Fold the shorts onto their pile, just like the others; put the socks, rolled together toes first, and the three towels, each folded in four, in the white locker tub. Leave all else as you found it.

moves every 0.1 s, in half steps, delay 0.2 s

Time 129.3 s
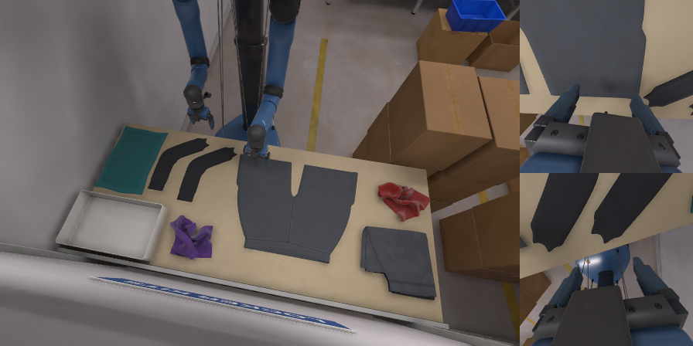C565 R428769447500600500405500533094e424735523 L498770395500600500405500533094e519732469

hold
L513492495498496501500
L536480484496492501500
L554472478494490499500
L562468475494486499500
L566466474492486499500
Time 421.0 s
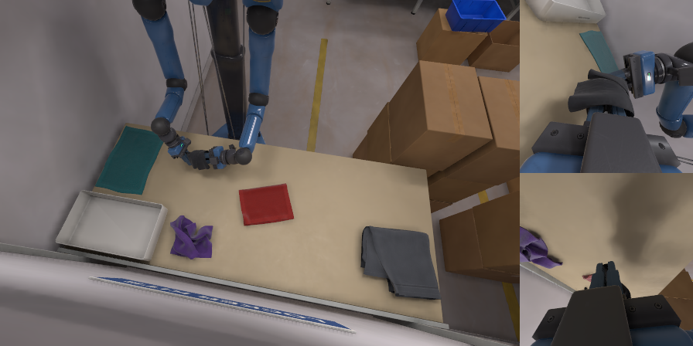C565 R420767390539587470523522595008e399735485 L430756390407534514483426565015e501734460

L512494499
L513494500
L510496500
L506498501
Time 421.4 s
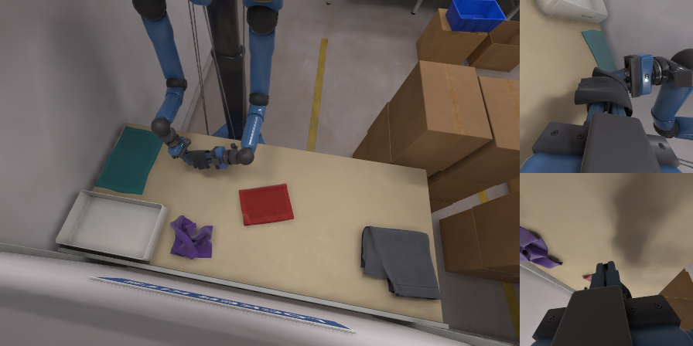C565 R420767390539587470523523595008e399735485 L433755389407534514481423561015e502734460

hold
hold
hold
L500500500504498499508
L499500498509496498500
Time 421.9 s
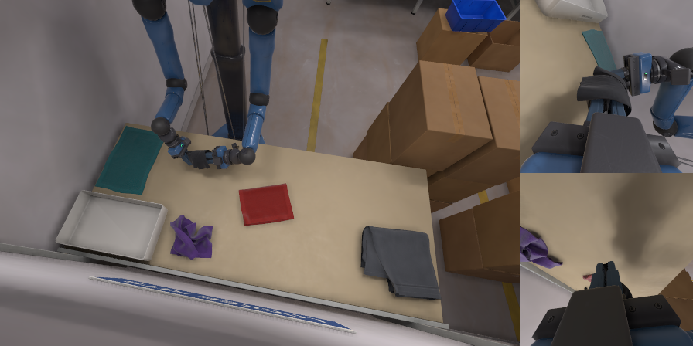C565 R420767390539587470523523595008e399735485 L433754389407534514481423561015e502734460

L498500501510496497500
L500500500512496499500
L500498500512496499500
L503498500512496499500
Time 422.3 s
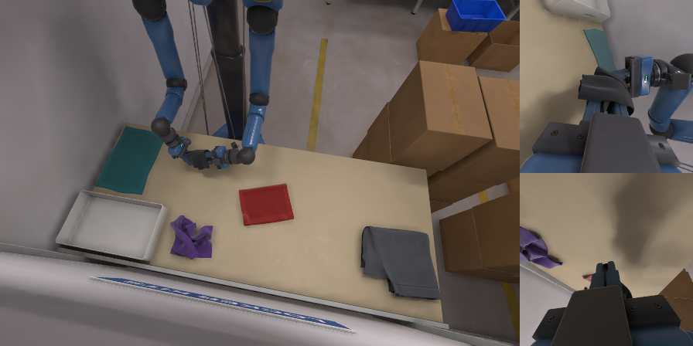C565 R420767390539587470523523595008e399735485 L433755389407534514479420555022e502734460

L506498501512496499500
L507496499509496498500
L509496498504498499500
L512496499
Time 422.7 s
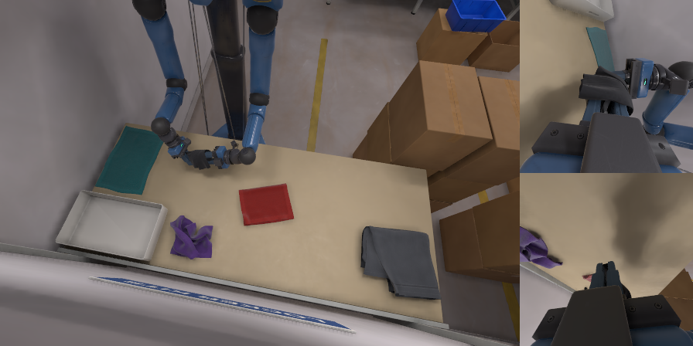C565 R420767390539587470523523595008e399735485 L434754389407534514476415547022e502734460

L512496499
L512496499
L509496498
L507496499
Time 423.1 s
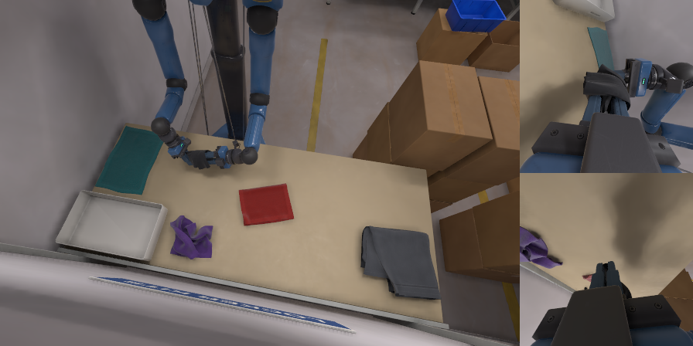C565 R420767390539587470523523595008e399735485 L436754389407534514476415546023e502734460

L504496499
hold
hold
hold
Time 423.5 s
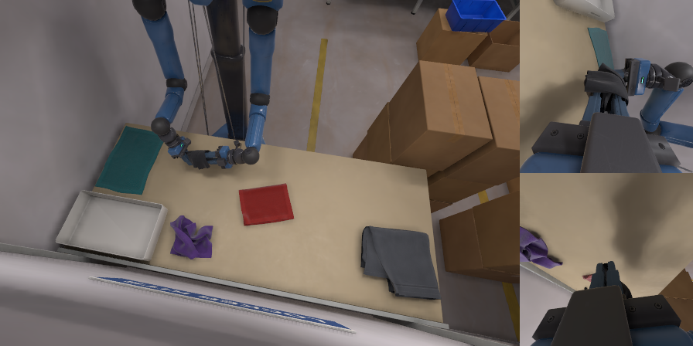C565 R420767390539587470523523595008e399735485 L437753389407534514476415546023e502734460

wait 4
L506498501
L510496500
L514494499
L516494498
L516494498
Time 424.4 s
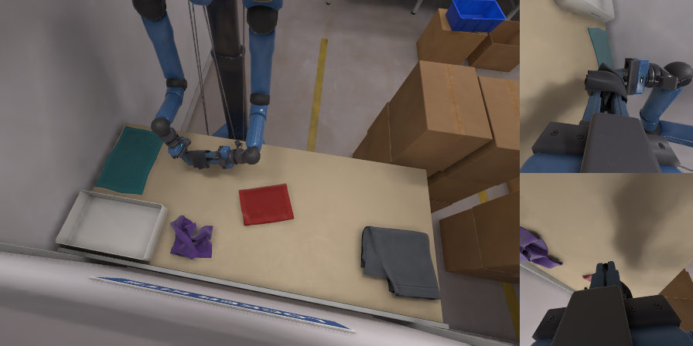C565 R420767390539587470523523595008e399735485 L439752388407534514476415546023e503734460

L516494498
L516492498
L519492498
L519492498
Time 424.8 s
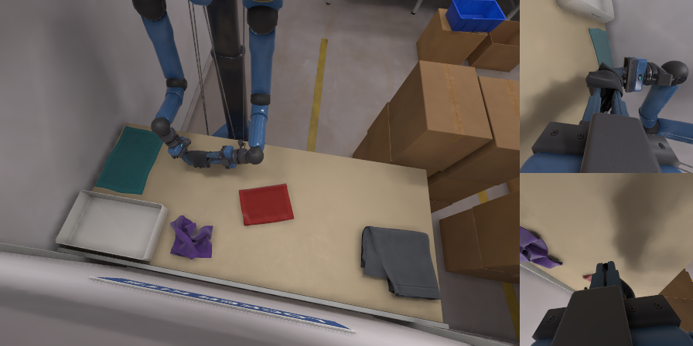C565 R420767390539587470523523595008e399735485 L443751388407534514476415546023e503734460

L519492498
L518494496
L516494498
L514494499
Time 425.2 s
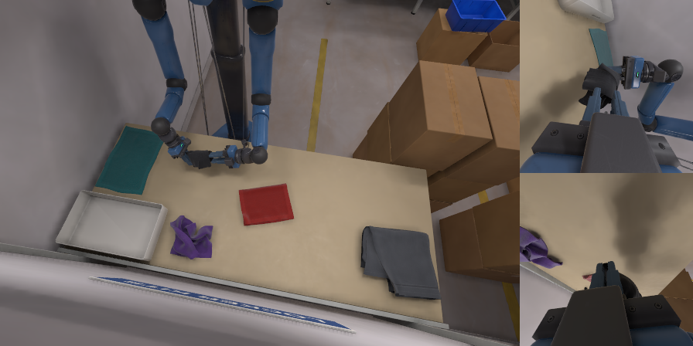C565 R420767390539587470523523595008e399735485 L447749387407534514476415546023e504734459

L514494499
L514494499
L512496499
L507498499
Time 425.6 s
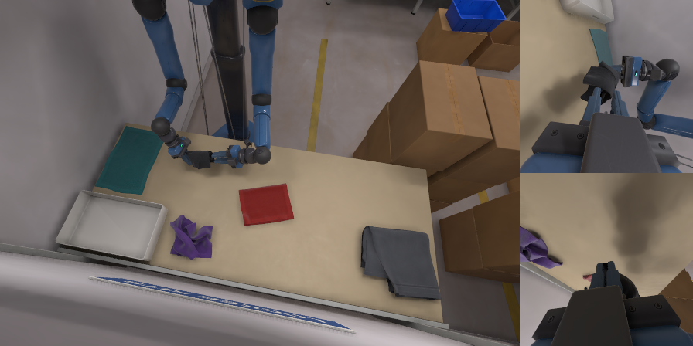C565 R420767390539587470523523595008e399735485 L450748387407534514476415546023e505734459

hold
hold
hold
hold
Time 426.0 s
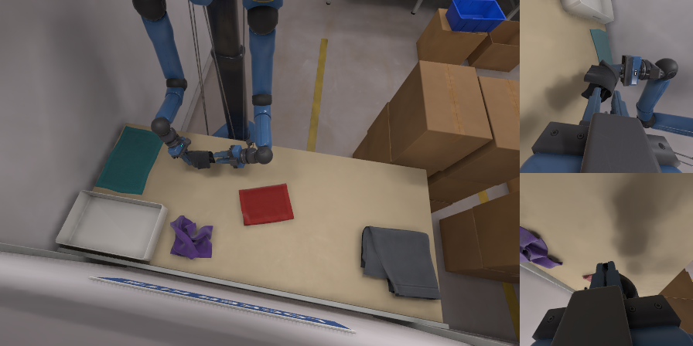C565 R420767390539587470523523595008e399735485 L452748387407534514476415546023e505734458

hold
hold
hold
hold
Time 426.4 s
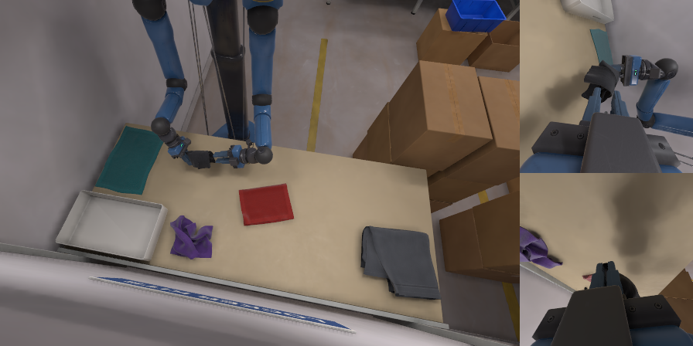C565 R420767390539587470523523595008e399735485 L451748387407534514476415546023e505734458

hold
hold
hold
hold
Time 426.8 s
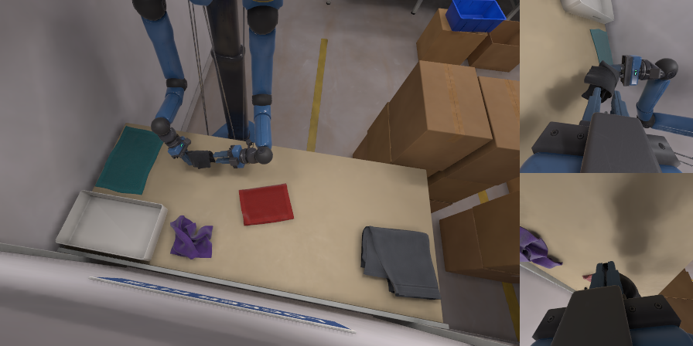C565 R420767390539587470523523595008e399735485 L451748387407534514476415546023e505734458

hold
hold
hold
hold
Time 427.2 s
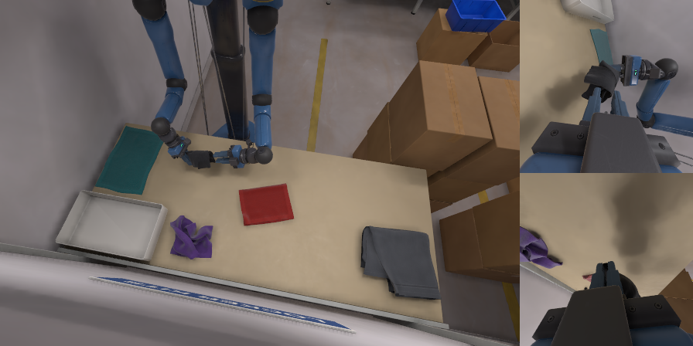C565 R420767390539587470523523595008e399735485 L451748387407534514476415546023e505734458

hold
hold
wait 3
B502496500
B508486500
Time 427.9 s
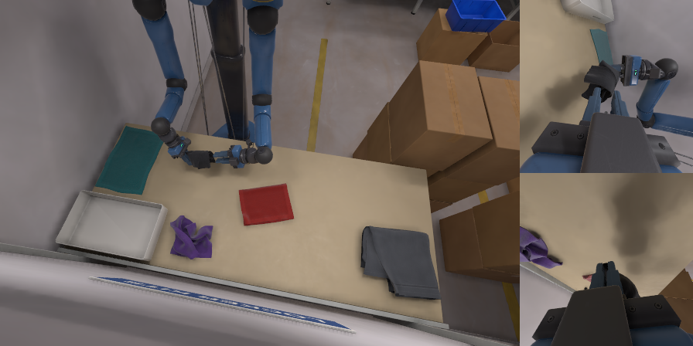C565 R420767390539587470523523595008e399735485 L451748387407534514476415546023e505734458

B516473500
B523461501
B527454501
B528452501
